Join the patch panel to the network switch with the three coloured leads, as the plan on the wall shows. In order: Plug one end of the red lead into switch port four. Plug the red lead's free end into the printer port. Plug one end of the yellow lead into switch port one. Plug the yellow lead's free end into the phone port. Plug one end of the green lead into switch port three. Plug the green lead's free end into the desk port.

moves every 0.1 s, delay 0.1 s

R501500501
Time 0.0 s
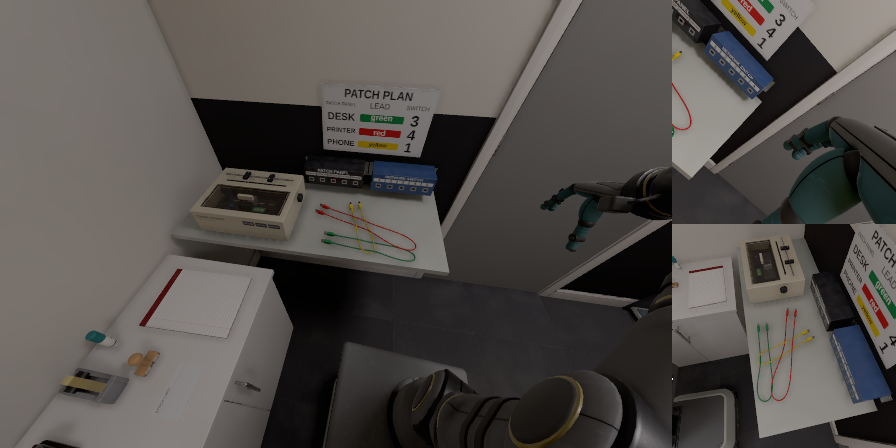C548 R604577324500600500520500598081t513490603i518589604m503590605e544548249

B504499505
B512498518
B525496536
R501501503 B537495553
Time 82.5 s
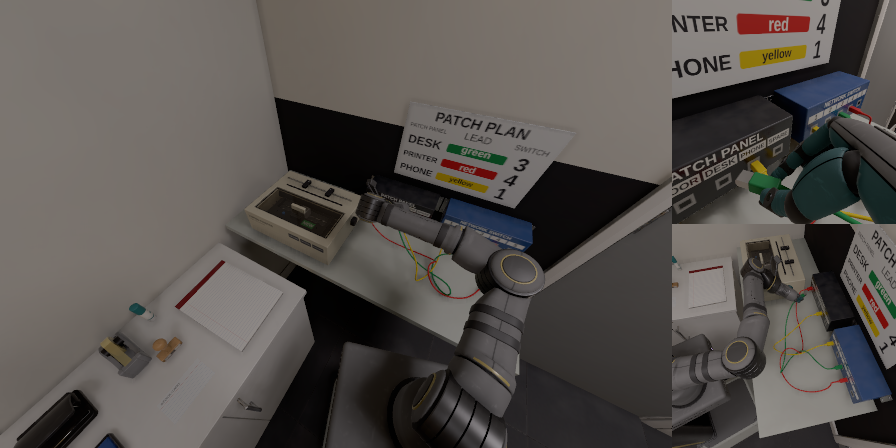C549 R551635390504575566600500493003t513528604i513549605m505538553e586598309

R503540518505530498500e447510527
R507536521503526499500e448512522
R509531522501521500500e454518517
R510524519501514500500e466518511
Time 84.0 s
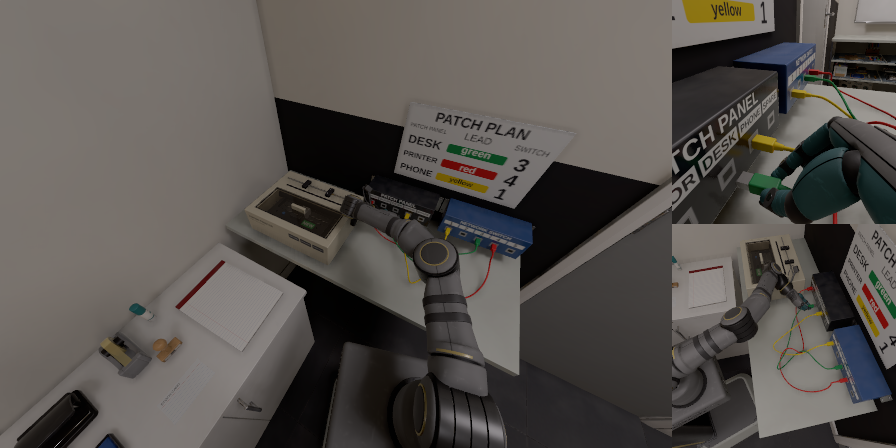C549 R555655402535570562587499451003t513528604i513549605m505538553e558606321

hold
hold
Rt503513496
hold
hold
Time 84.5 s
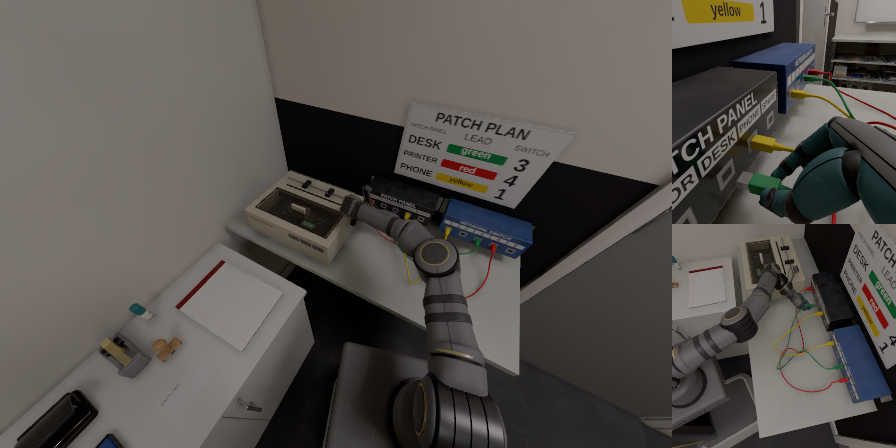C549 R555655401535570562587499451003t513528604i513549605m505538553e558606321

hold
hold
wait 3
R501499501
R502499502
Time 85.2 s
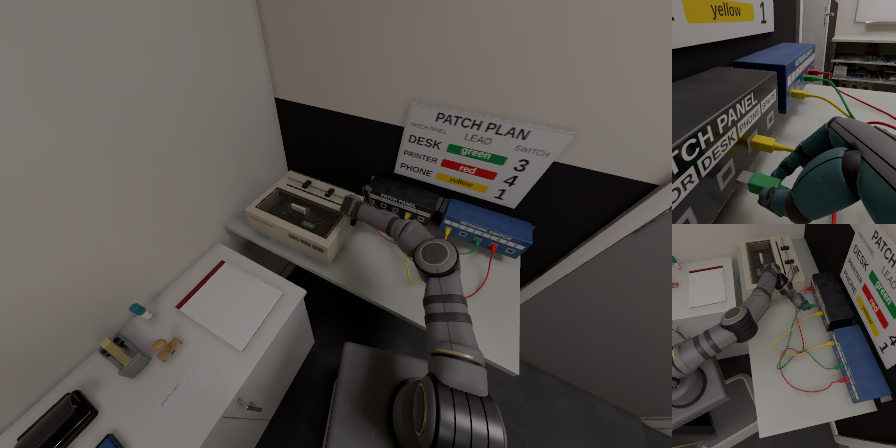C549 R555655401535570562587499451003t514528604i513549605m505538553e558606321

R502499504500501500500
R502499504
R503498505
R503498506500500499500
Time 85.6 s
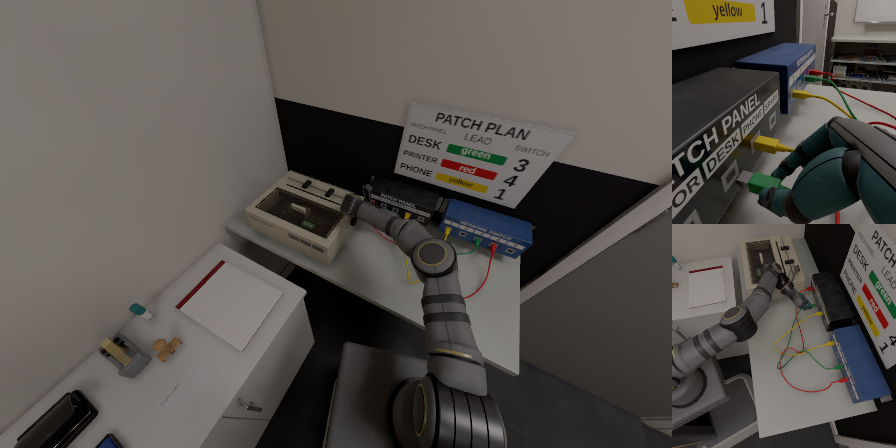C549 R556654403536570561587499450003t514528604i513549605m505538553e557607321

R504499507
R504500507
R504500506
R504499505
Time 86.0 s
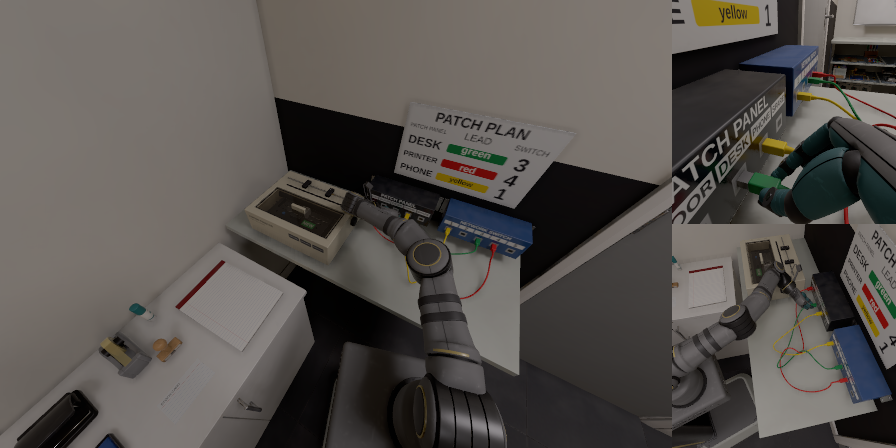C549 R557654405536570561587498450003t513528604i513549605m505538553e555608322

hold
hold
hold
Rt502517494i503482493
R502500502t504528486i506472484m500500501
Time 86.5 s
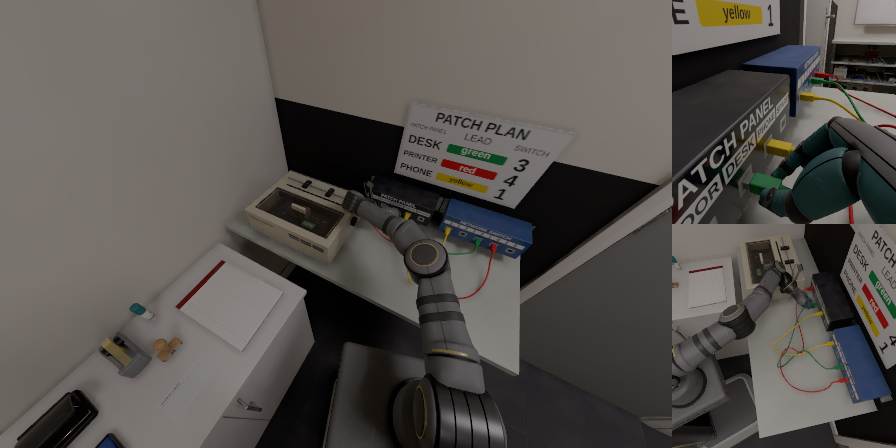C548 R557654406536570561587499450003t513528604i513549605m505538553e554608322

R503500503t506536479i508465476
R504501504
R504500505i508465476
R504500505t507535479m500500499
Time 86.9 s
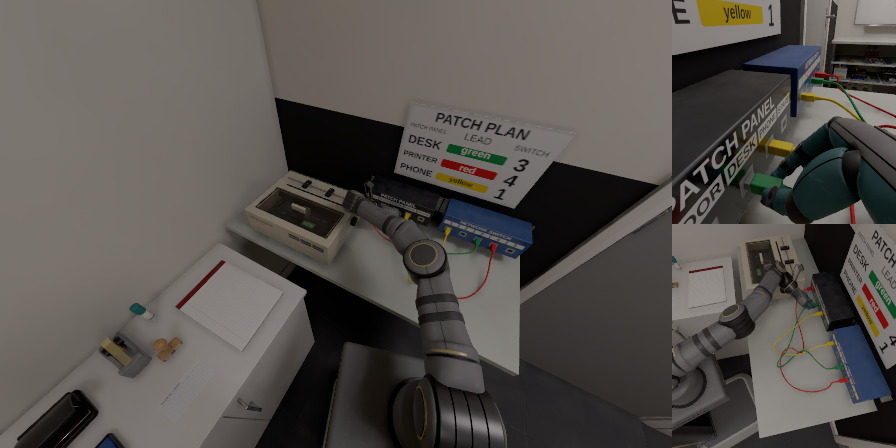C548 R558654406536570561587498450001t512530604i513549605m505538554e554608322

R504500505
R504501506
R504501506
R505502506
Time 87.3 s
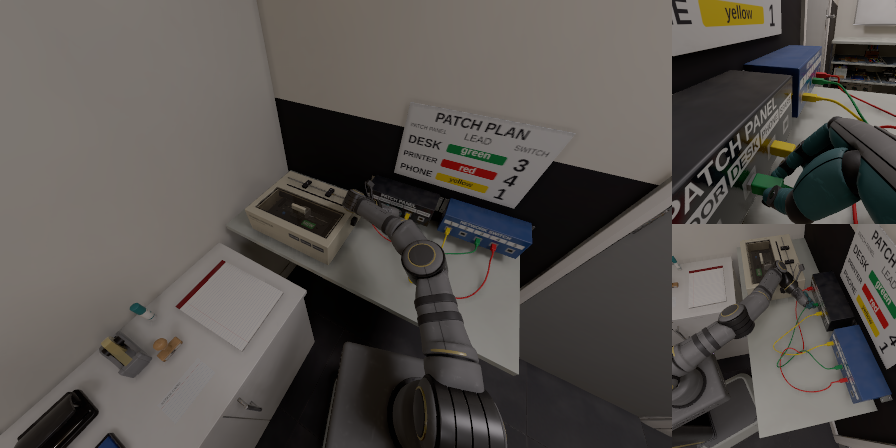C548 R558654407536570561587499450001t511530603i513549605m505538553e553609322

R505502506
R505502506
R505501507
R506502507
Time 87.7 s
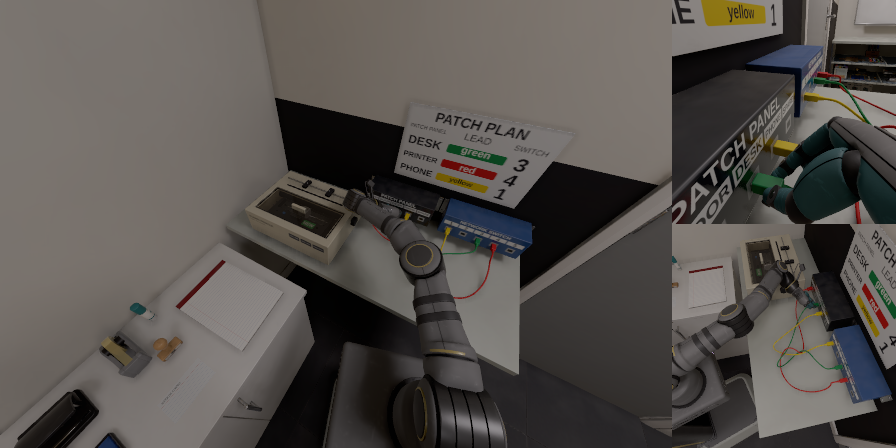C548 R558654408536570561587499450001t511530603i513549605m505538553e552609323

R506502507
R507502508
hold
hold
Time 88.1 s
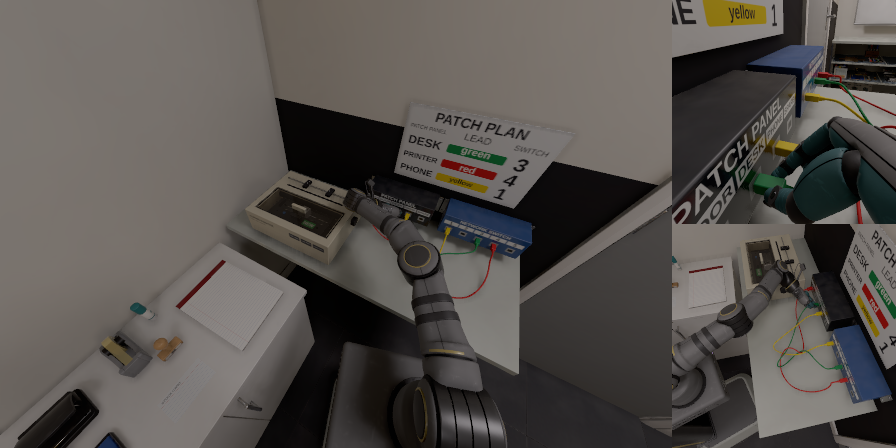C548 R559654409536570561586499450000t510531603i513550605m505538553e551610323

Rt508534480
R506503506
hold
R506503505
R505502503
R503501500
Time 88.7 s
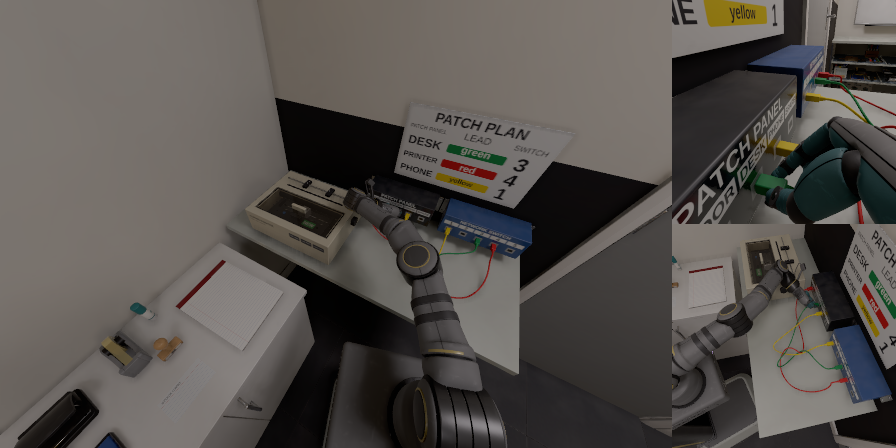C548 R559654409536570561586499450000t509531603i513550605m505538553e551610323

R502500499
R501500498t506527487i506471484
R502500499500500500500t501510497i502489497
Rt499500500i500501500
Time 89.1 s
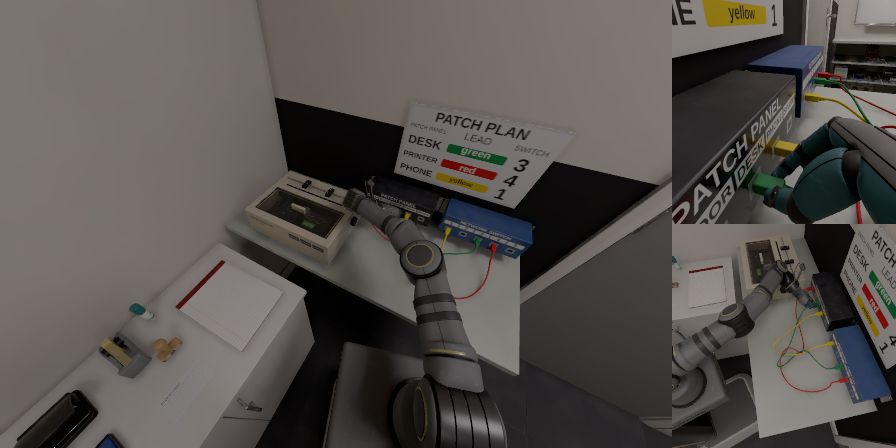C549 R558654408536570561587499450001t510530603i513550605m505538553e552609322

Rt499499500
Rt499499499i499502499
Rt500499499i500502499
Rt500497500i499505500m500500501
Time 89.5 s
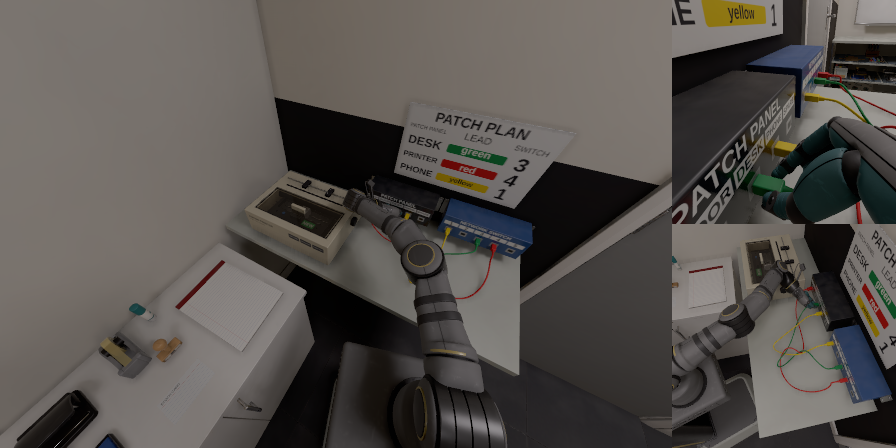C549 R558654408536570561587499450005t510527604i513552605m505538553e552609322

Rt502496500i500503500m500500502
Rt503496501m500499506
Rt502498501m500499504
Rm500499506
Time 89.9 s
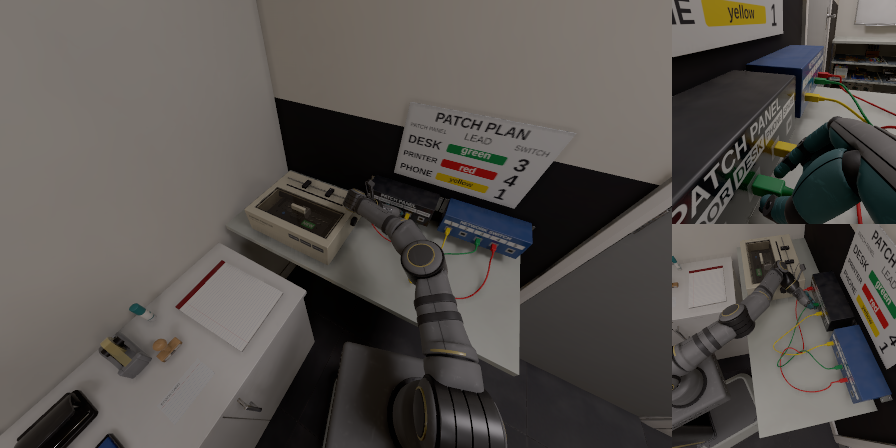C549 R558654408536570561587499450010t511523604i513555605m505537555e552609322

R499495497t501500500
R496489493m500500504
R490475483500500501500
R484461475t500496500i499504500
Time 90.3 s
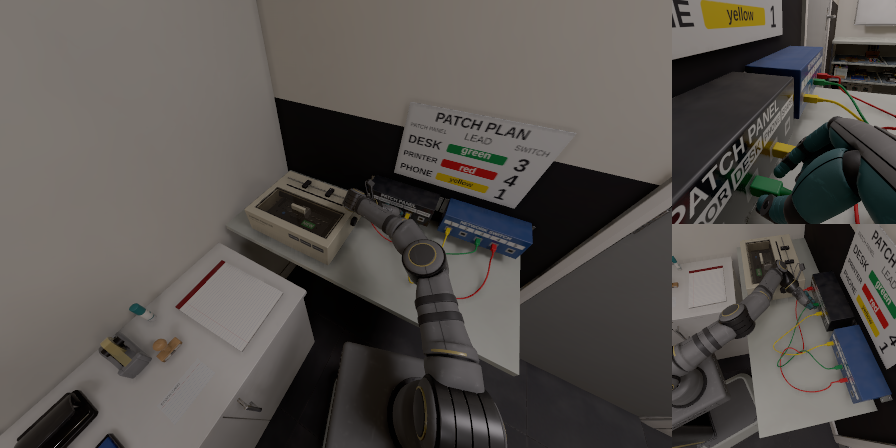C549 R558653407536570561587499450010t512523604i513555605m505536561e553608322

R482449469t500491500i500510500e514455489
R483446468t500489500i500512500e506449486
R487455473e499453485
R492468481t500495500e496466488
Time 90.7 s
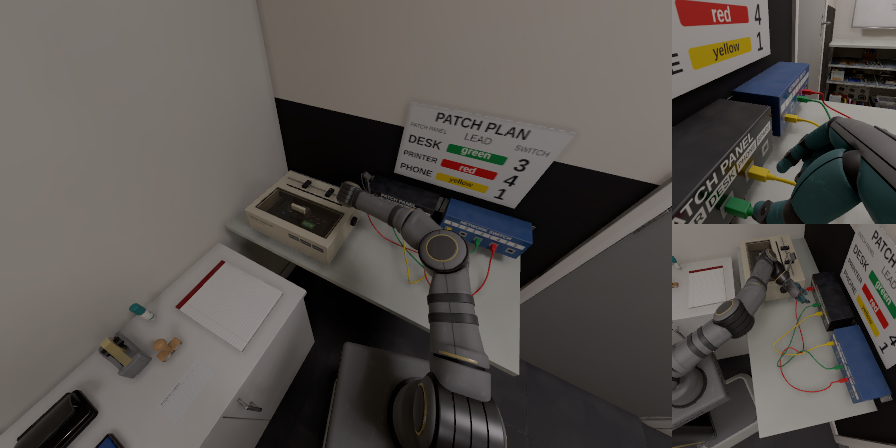C549 R552638397536570562587500450022t512516604i513564605m505536562e558594318

R497483491e495482494
R499492497
hold
R500499500500500499500
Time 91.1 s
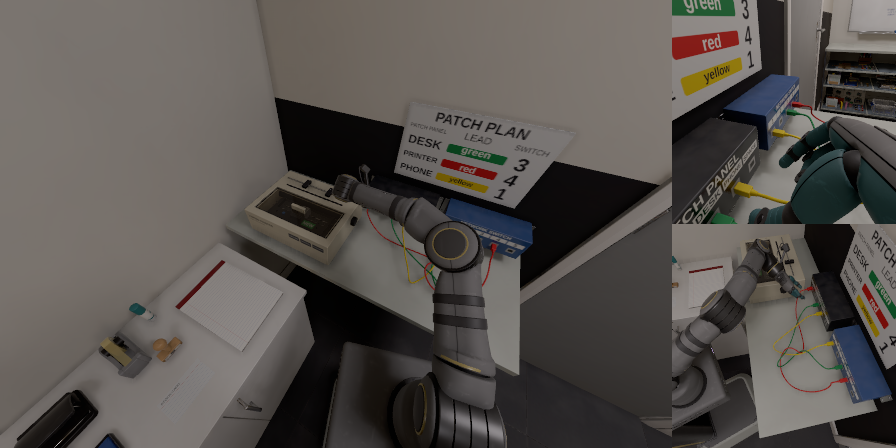C549 R550629393536570561587499450029t512511604i513568605m505536562e557585315

hold
hold
hold
hold
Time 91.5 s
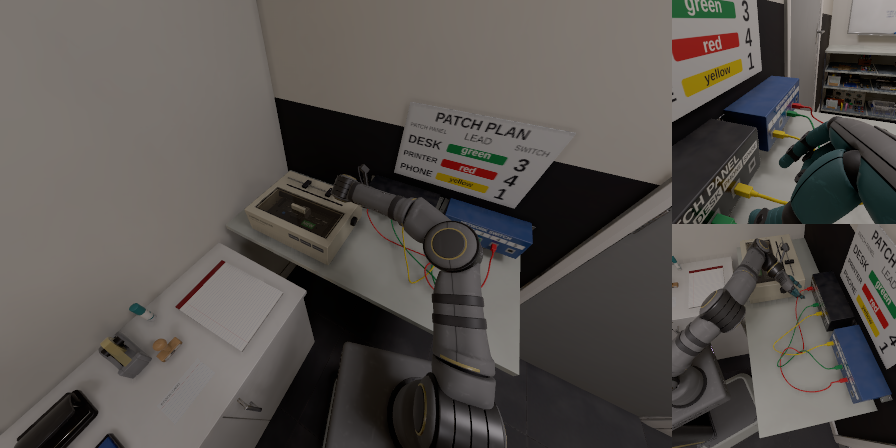C549 R550629393536570561587498450029t512511604i513568605m505536562e557585315

hold
hold
hold
hold
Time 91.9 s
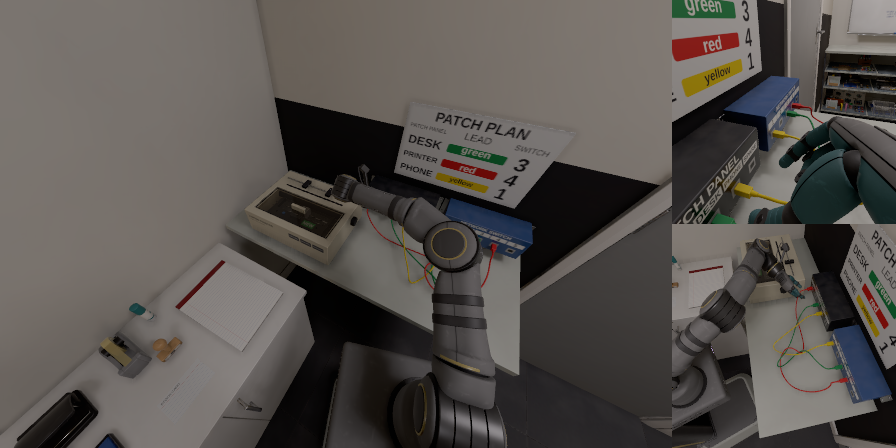C549 R550629393537570561587498450029t512511604i513568605m505536562e557585315

hold
hold
hold
hold
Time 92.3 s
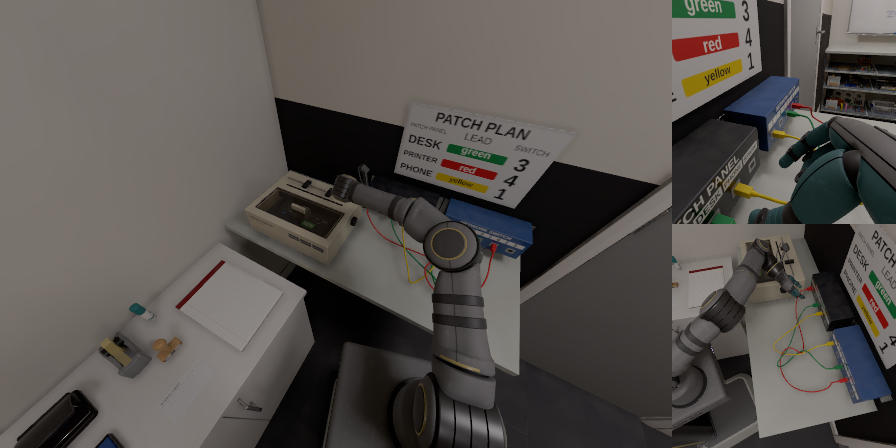C549 R550629393537570561587498450029t512511604i513568605m505536562e557585315

done
